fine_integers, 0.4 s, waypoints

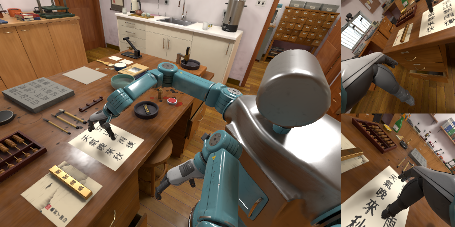R 635 -349 75, 1 1 -100, 76 -65 0, 96, tips 16 -12 123, 22 106 124, 4 106 126. L 403 -27 92, 0 0 -100, -100 0 0, 96, tips 15 12 123, 21 -106 124, 4 -106 125. Camera 544 214 607, -28 -74 -61, -95 29 9
63479,-34930,7522,-28472,-13208,-178,9600,1565,-1229,12288,2154,10573,12423,424,10592,12557,40268,-2657,9212,-22194,22178,39,9600,1517,1196,12310,2121,-10564,12425,409,-10618,12530

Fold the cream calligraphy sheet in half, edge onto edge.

62241,-36774,6148,-29021,-12034,-114,9600,1567,-1253,12342,2147,10571,12443,431,10529,12548,40275,-2671,9239,-22190,22178,39,9600,1517,1195,12311,2121,-10562,12425,409,-10616,12531
